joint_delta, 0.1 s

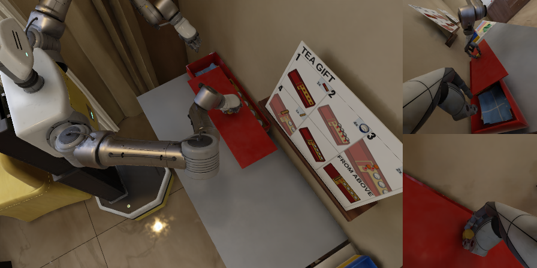R joints 88 59 -114 115 36 -56 112, 663 -214 133, 0 0 -100, 99 -16 0, 20, tips 16 33 134, 26 69 135, 6 70 135, -11 46 60. L joints 110 55 -136 110 78 9 7, 670 134 205, 25 -9 -96, -24 96 -15, 7, tips 16 -34 134, 17 -67 136, 7 -47 80, -11 -43 71. Torso joints 758. Base. Camera 334 -673 1169, 14 37 -92, 87 -48 -6

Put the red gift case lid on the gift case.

R512459504485520485514485t498530487i497483494m501486495r500500500 L502500498501499501502499t500500500i500500500m500500499r500500500 T499 B500500500
